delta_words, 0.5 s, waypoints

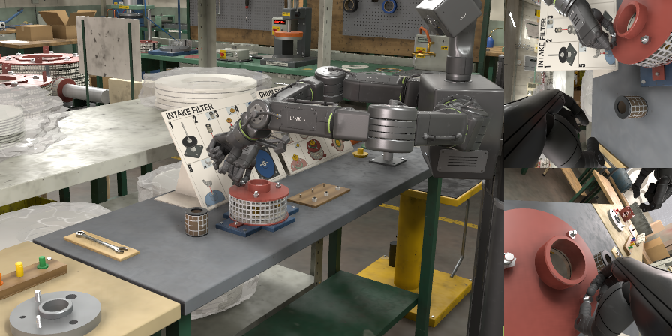R -26 530 1651, -16 98 10, -46 2 -89, 3, tips 14 28 89, 15 51 91, 5 36 61, -8 34 54, -18 33 49. L -83 432 1451, -55 82 -18, 32 0 -95, 11, tips 15 -23 90, 15 -56 92, 6 -37 62, -8 -34 56, -18 -33 50. Base. Camera 614, 0 28 96, 100 -1 0

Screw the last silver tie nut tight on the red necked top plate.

R right 2 tipnear 1 cw 31 tipleft 1 close 1t500500500i500500500m500500499r500500499l500500499 L right 0 open 1t499500500i499499500m500500500r500500499l500500500 B500500500
